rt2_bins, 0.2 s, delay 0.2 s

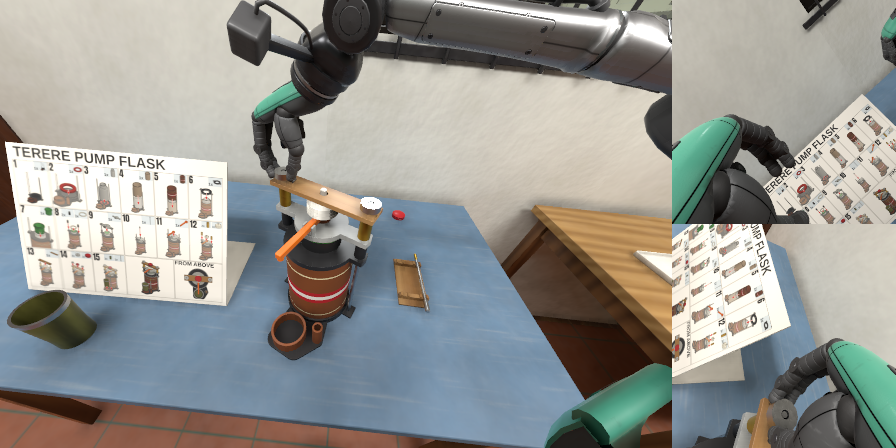R 526 -60 295, 0 1 -100, 84 54 1, 19, tips 10 29 124, 23 60 125, 7 67 126, -10 43 56, -22 42 51. L 428 373 469, 29 -20 -94, -76 54 -35, 40, tips 15 -19 124, 24 -74 126, 6 -74 125, -10 -41 66, -21 -39 60. Base. Head -19 27. Camera 192 -29 468, 71 -29 -64, -31 -95 8

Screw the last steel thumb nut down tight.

0 129 128 128 129 128 127 248 129 128 128 128 128 128 127 126 127 128 128 128 128 128 128 128 128 128 128 128 128 148 128 128 128 128 128 128 128 128 128 128 128 128 128 128 128 128 128 128 128 128
